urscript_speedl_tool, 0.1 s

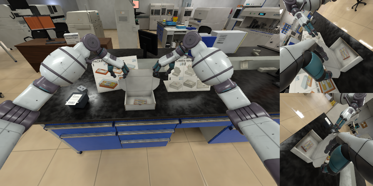R 159 356 602, -3 96 29, -100 -1 -6, 44, tips 21 26 153, 30 90 155, 6 90 154. L -145 364 586, -2 96 28, -100 -1 -2, 44, tips 21 -26 153, 30 -90 155, 6 -90 154. Base. Camera 622, 0 67 74, 100 0 0

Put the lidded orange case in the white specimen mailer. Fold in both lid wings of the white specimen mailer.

speedl(in_tool([-0.016, 0.004, 0.036, -0.18, -0.01, -0.61]), a=5) # right
rq_move(162) # right
set_thumb([0.000, 0.000, 0.000]) # right
set_index([0.000, 0.000, 0.000]) # right
set_middle([0.000, 0.000, 0.000]) # right
speedl(in_tool([-0.017, 0.004, 0.033, 0.21, -0.02, 0.60]), a=5) # left
rq_move(162) # left
set_thumb([0.000, 0.000, 0.000]) # left
set_index([0.000, 0.000, 0.000]) # left
set_middle([0.000, 0.000, 0.000]) # left
set_base([0.000, 0.000, 0.00])
